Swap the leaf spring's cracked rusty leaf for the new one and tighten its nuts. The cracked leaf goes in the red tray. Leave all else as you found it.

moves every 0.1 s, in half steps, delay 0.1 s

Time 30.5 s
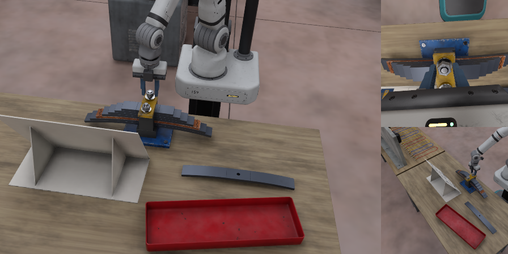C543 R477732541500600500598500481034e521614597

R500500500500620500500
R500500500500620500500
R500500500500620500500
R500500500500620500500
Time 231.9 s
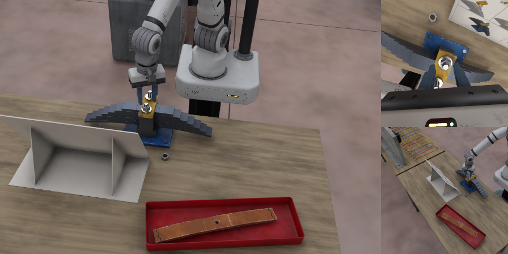C543 R477725522500600500408500462041e517617588

R531522455501400498500
R534538452501390498500
R533546454501386498500
R529550458500386500500
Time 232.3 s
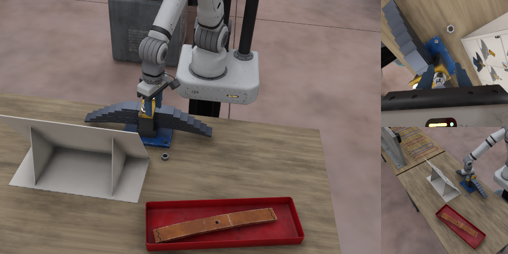C543 R483729512500600500453500412042e517619582

R526556464500386500500
R522562468498386499500
R520566472499384497500
R518566476501384498500
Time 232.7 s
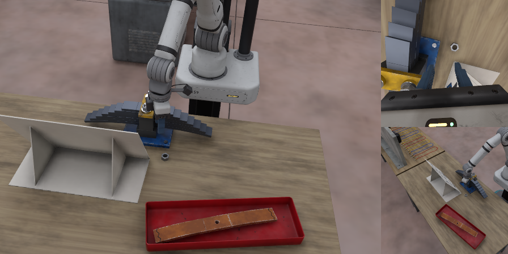C543 R488741505500600500530500405042e516623572

R516566476500386500500
R515564478500392500500
R514560480501400498500
R512548484501418498500
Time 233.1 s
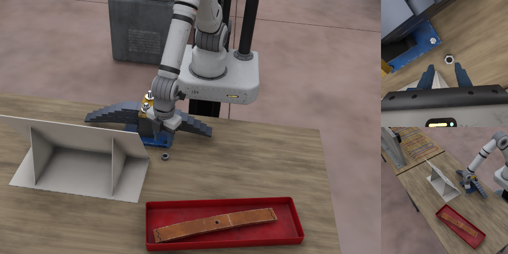C543 R491753501500600500584501445042e514629562

R510532489498442499500
R504516495498466499500
R503506499
hold
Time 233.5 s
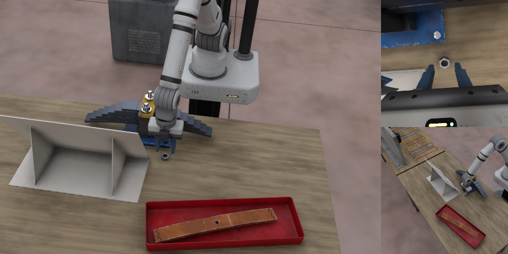C543 R493760499500600500599500488042e513633556

R500500500
hold
R500502500
R500508500
R500516500
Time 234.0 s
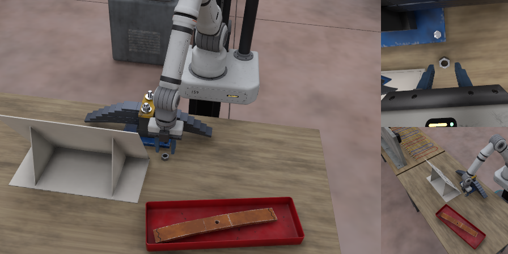C543 R493761498500600500599500488042e513633556

R500528500
R500536500
R500534500
R500522500500502500460
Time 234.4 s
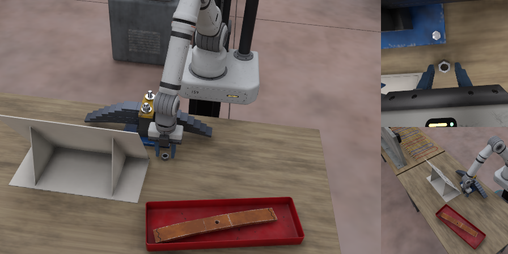C543 R492766498500600500599500488042e512636553

R500512500499502502460
R500506500499500502460
R500504500500500500467
hold
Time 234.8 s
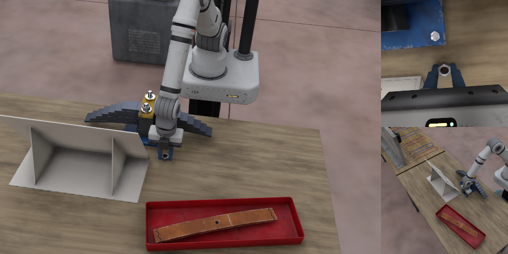C543 R492769498499600500599501487025e511637551

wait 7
R500494500500498500500
R499484502500494500500
R497462510500480500500
R494442517500460500500
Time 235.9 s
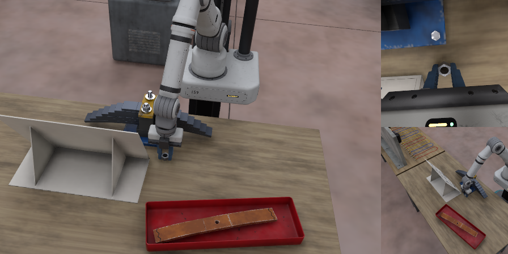C543 R492768498500600500599500489024e512637552

R489422528500434500500
R486412538500414500500
R485406546501400498500
R484404548503392499500
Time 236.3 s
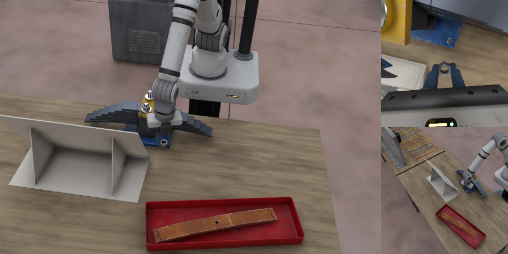C543 R491754503500600499596501529024e514628563

R479408552502390501500
R479414558500388500500
R476422568501388498500
R473432574503388499500
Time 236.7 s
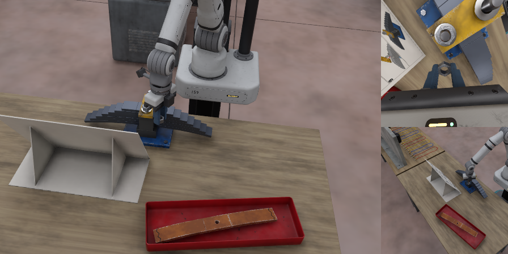C543 R487736514500600499550501587024e518619580

R470448581502390501500
R469466587500392500500
R472486582501404498500
R476500568503422499500
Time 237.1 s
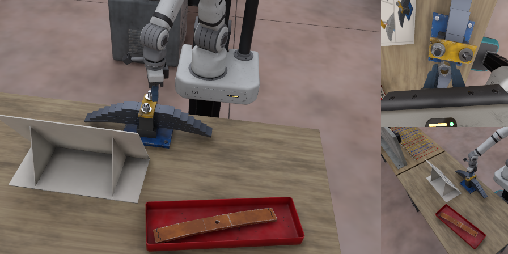C543 R481725530500600499476501597024e522615595

R485510546502448501500
R491510527500470500500
R497508512500486500500
hold
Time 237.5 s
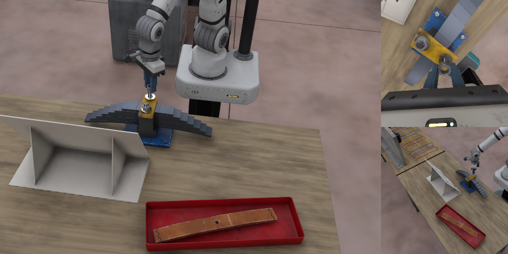C543 R478726540500600500440501580024e523614600

hold
hold
R500500500
R498502499
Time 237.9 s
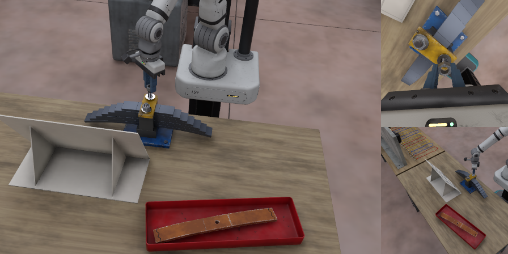C543 R478726541500600500438500578024e523614600

R498508499
R498512499
R500516500
R500516500
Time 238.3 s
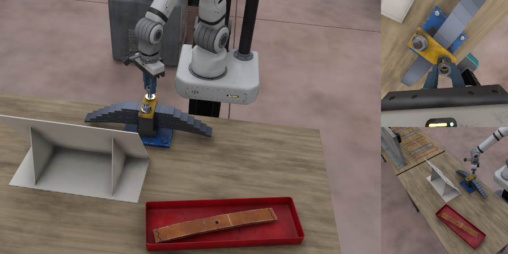C543 R477728541500600500438500578024e522614599

R500516500
R500516500
R500514500
R500508500
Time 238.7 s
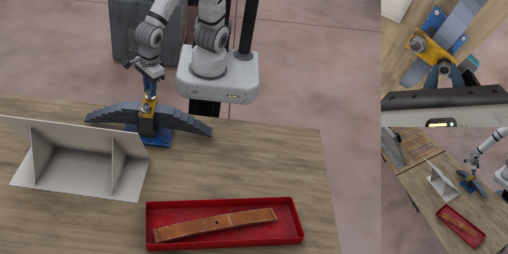C543 R477731540500600500438500578024e521614597

R500502500
hold
hold
R500500500500542500500
R500500500499586502500
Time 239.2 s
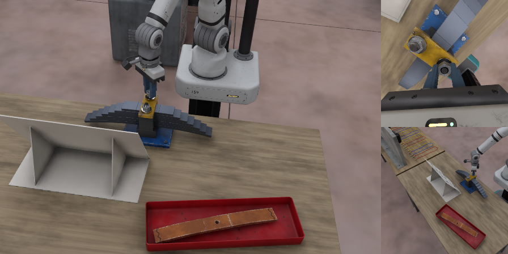C543 R478732541500600500438500578024e521614597

R500500500499612502500
R498500499501614503500
R498500499501616503500
R498500499501618503500
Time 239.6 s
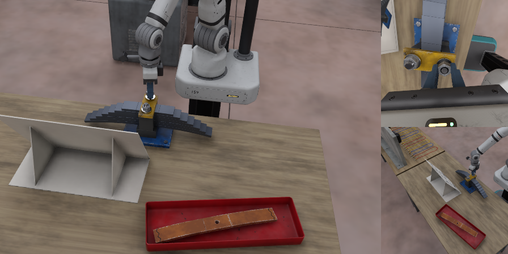C543 R478732541500600499490501599024e521614597

R500500500501618503500
R500500500501616503500
R500500500501616503500
R499500502501616503500
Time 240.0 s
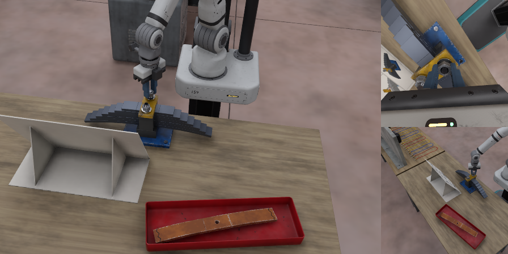C543 R477732541500600499572500569024e521614597

R499500502501618503500
R499500502501618503500
R499500502501618503500
R499500502501616503500
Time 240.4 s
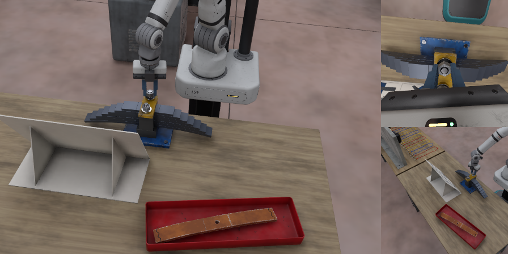C543 R477732540500600499600500495024e521614597

R500500500502616501500
R500500500502616501500
R500500500501618503500
R500500500502618501500
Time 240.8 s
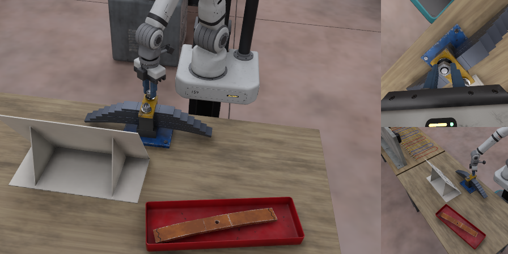C543 R477732541500600499565500424024e521614597

R500500500502618501500
R500500500502616501500
R500500500502616501500
R500500500502618501500
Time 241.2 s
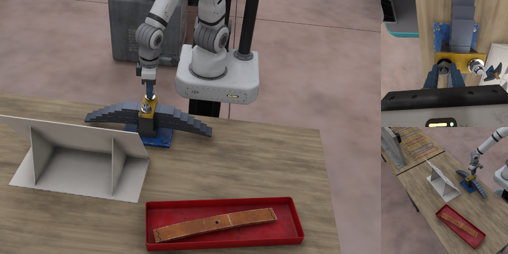C543 R477732541500600500490500400024e520614596

R500500500502618501500
R500500500502618501500
R500500500502616501500
R500500500502618501500
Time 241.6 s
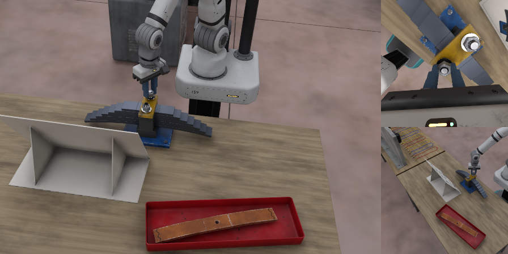C543 R477732541500600500428500431024e520614596

R500500500502618501500
R500500500502612501500
R500500500502588501500
R500500500502562501510
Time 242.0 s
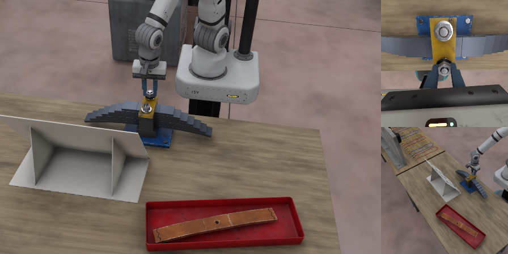C543 R477732541500600500400500505024e520614596

R500500500502532501500
hold
R500500500500502500500
R500498500500492500500
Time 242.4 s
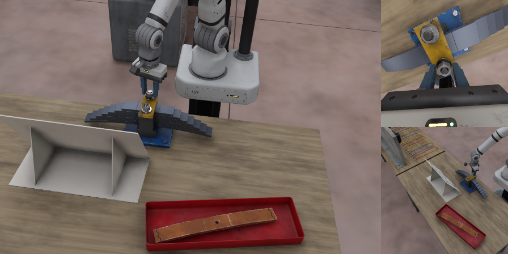C543 R477733541500600500409500542034e520615596

R500498500500454500500
R500498500500410500500
R500498500501386498500
R500498500501380498500
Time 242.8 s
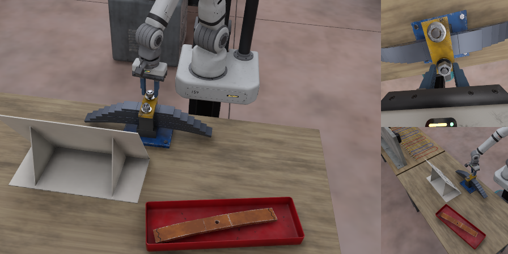C543 R477732541500600500401500513034e520614596

R500500500501380498500
R502500501500380500500
R502500501500380500500
R500500500501380498500
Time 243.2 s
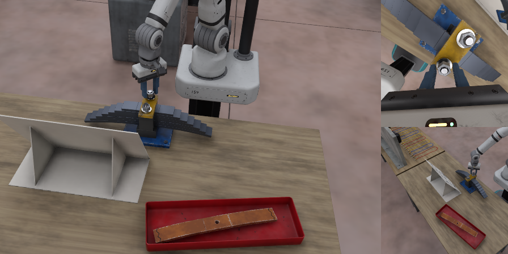C543 R477732541500600500423500436034e520614596

R498500499501380498500
R498500499501380498500
R499500502499378497500
R501500503501378498500
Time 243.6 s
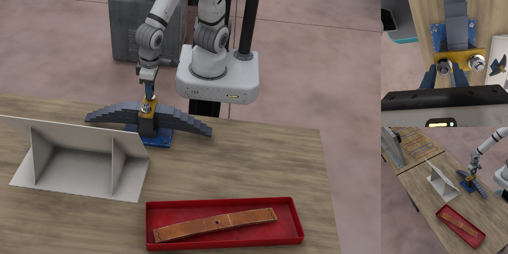C543 R477732540500600500496500400034e520615596

R500500500500380500500
R501498498500380500500
R500498500501380498500
R500500500501380498500
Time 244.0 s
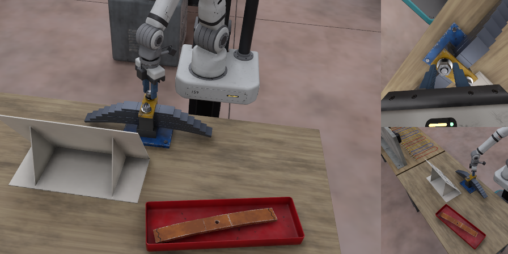C543 R478732541500600500571500430034e521614597

R500500500500380500500
R500500500498380499500
R500500500501380498500
R500500500501380498500
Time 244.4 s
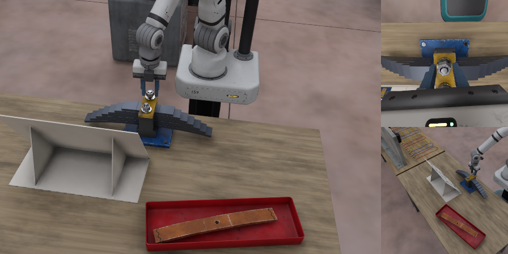C543 R478732541500600500600500506034e521614597

R500500500500380500500
R500500500498380499500
R500500500500380500500
R500500500500384500500
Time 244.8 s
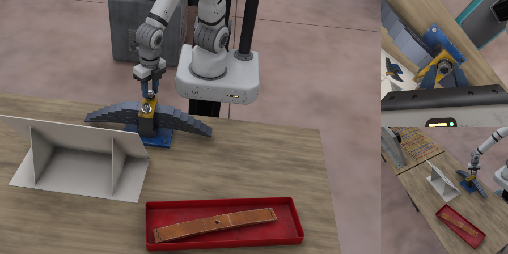C543 R478732541500600500571500571034e521614597

R500498500500402500500
R499498502500426500466
R500500500500456500500
R500500500500480500500
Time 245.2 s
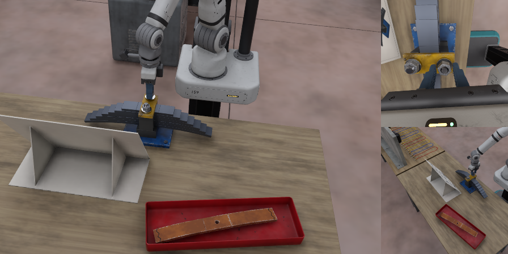C543 R477732541500600500500500600034e521614597

hold
R500500500
hold
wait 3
R500500500500542500500
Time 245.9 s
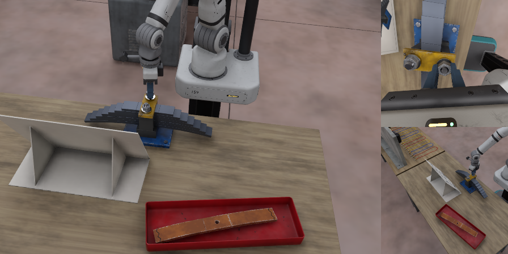C543 R478732541500600500491500600024e521614597

R500500500500586500500
R500500500500612500500
R500500500500618500500
R500500500500620500500
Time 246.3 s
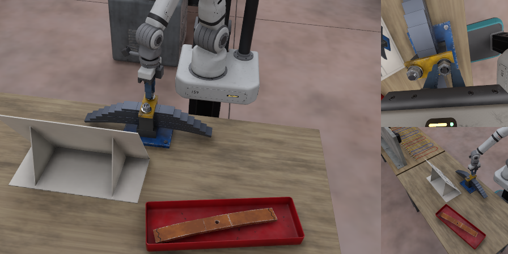C543 R478732541500600500537500593024e521614597

R500500500500620500500
R500500500499620502500
R500500500501622503500
R500500500502622501500
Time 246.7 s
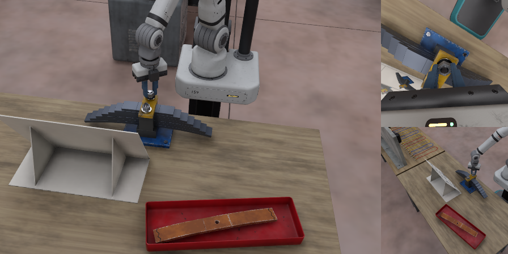C543 R477732540500600500594500535024e521614597

R500500500501620503500
R500500500501620503500
R500500500501620503500
R502500501501620503500
